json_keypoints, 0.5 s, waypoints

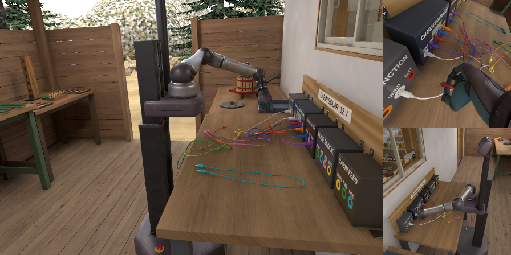R 534 318 871, 35 17 -92, -5 -98 -20, 1, tips 17 35 106, 19 57 108, 7 45 62, -10 43 56, -22 42 51. Base. Camera 315 -1285 1309, -16 94 -32, 99 15 -5
{"arm": {"points": [492.7, 296.7, 981.5, 534.8, 327.8, 873.0, 533.8, 307.2, 868.8], "thumb": [17.0, 34.9, 105.9], "index": [19.1, 57.2, 107.5], "middle": [6.7, 44.7, 62.3], "ring": [-10.4, 43.3, 55.6], "little": [-22.0, 41.9, 50.9]}, "base": [0.0, 0.0, 0.000]}

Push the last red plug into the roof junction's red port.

{"arm": {"points": [506.3, 301.9, 973.2, 547.9, 334.3, 864.9, 547.6, 314.8, 860.7], "thumb": [20.0, 40.9, 102.9], "index": [20.1, 51.2, 104.5], "middle": [6.7, 44.8, 62.2], "ring": [-10.6, 43.6, 55.3], "little": [-21.2, 41.0, 51.8]}, "base": [0.1, 0.0, 0.000]}
